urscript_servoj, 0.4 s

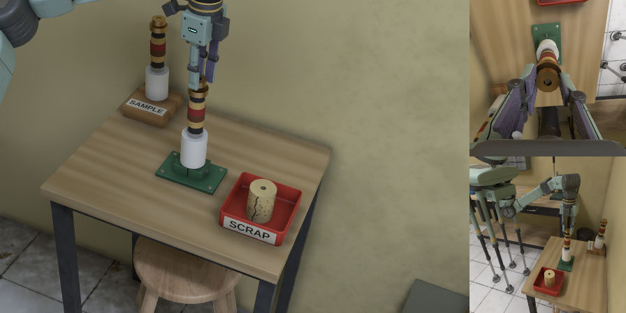R joints -35 119 83 74 63 103 -144, 772 -66 261, 0 0 -100, -98 -17 0, 30. Torso joints 561. Camera -56 -686 920, 66 41 -64, 59 -80 10
servoj([-0.6166, 2.0816, 1.4544, 1.2995, 1.1008, 1.8031, -2.5138])
rq_move(191)
set_torso([0.561])

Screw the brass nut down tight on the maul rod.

servoj([-0.6024, 1.9903, 1.3397, 1.3051, 1.2126, 1.8828, -1.5972])
rq_move(207)
